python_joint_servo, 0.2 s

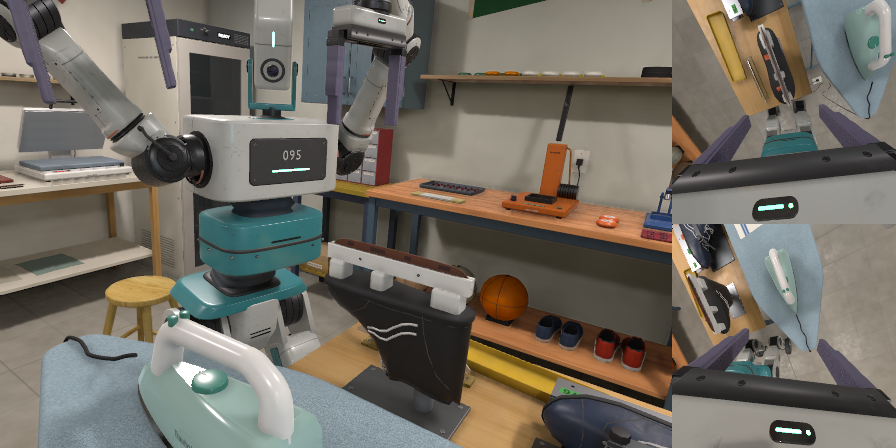R joints 16 141 8 83 -31 106 -156, 307 -401 523, 17 14 -98, -30 -94 -19, 128. L joints 147 0 -106 59 147 -108 60, 372 -16 496, 0 0 -100, 0 -100 0, 128. Torso joints 326. Base. Camera 930 -586 517, -71 66 -26, 67 74 5
right.servo_j([0.281, 2.455, 0.145, 1.453, -0.539, 1.855, -2.730])
right.gripper.move(0.128)
left.servo_j([2.568, 0.000, -1.848, 1.031, 2.563, -1.879, 1.048])
left.gripper.move(0.128)
torso.move(0.326)
base.move(0.000, 0.000, 0.000)

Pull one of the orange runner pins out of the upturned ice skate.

right.servo_j([0.414, 2.419, 0.029, 1.528, -0.506, 1.796, -2.653])
left.servo_j([2.568, 0.000, -1.848, 1.035, 2.562, -1.877, 1.049])
